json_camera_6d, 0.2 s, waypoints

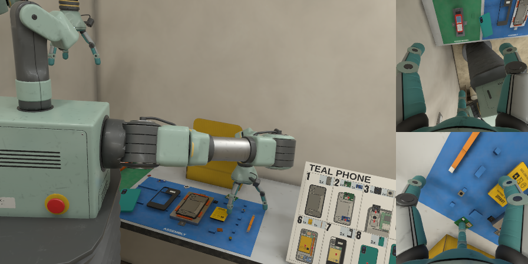R 163 262 1228, -4 98 21, -98 -8 19, 142, tips 0 -80 147, 69 40 146, -69 40 146. L -410 -237 1094, -8 94 33, 99 5 9, 142, tips 0 82 147, 71 -41 147, -71 -41 147. Base. Camera 666, 7 -94 -33
{"right": {"position": [0.163, 0.262, 1.228], "rotation": [-0.201, 0.202, -0.958, -0.979, -0.079, 0.188], "gripper": 0.142, "thumb": [0.000, -0.080, 0.147], "index": [0.069, 0.040, 0.146], "middle": [-0.069, 0.040, 0.146]}, "left": {"position": [-0.410, -0.237, 1.094], "rotation": [-0.067, -0.335, 0.940, 0.995, 0.049, 0.088], "gripper": 0.142, "thumb": [0.000, 0.082, 0.147], "index": [0.071, -0.041, 0.147], "middle": [-0.071, -0.041, 0.147]}, "base": [0.000, 0.000, 0.000]}

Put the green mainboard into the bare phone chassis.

{"right": {"position": [0.189, 0.268, 1.219], "rotation": [-0.204, 0.193, -0.960, -0.978, -0.073, 0.194], "gripper": 0.141, "thumb": [0.000, -0.080, 0.147], "index": [0.069, 0.040, 0.146], "middle": [-0.066, 0.036, 0.147]}, "left": {"position": [-0.409, -0.237, 1.094], "rotation": [-0.067, -0.335, 0.940, 0.995, 0.049, 0.088], "gripper": 0.142, "thumb": [0.000, 0.082, 0.147], "index": [0.071, -0.041, 0.147], "middle": [-0.071, -0.041, 0.147]}, "base": [0.000, 0.000, 0.000]}
